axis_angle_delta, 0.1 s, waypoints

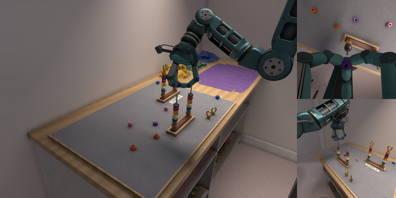R 382 97 210, 9 9 -99, -16 -98 -11, 15, tips 0 -16 136, 14 8 136, -14 8 136. Base. Camera 52 737 510, 52 -73 -44, -81 -59 2

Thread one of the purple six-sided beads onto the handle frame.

position: 0.0 0.0 -0.2; rotation: -0.14 0.86 0.50 0.4; gripper: 0.0; thumb: 0.0 0.1 -0.1; index: -0.3 -0.1 -0.2; middle: 0.4 -0.2 -0.2
base: 0.1 0.0 0.0
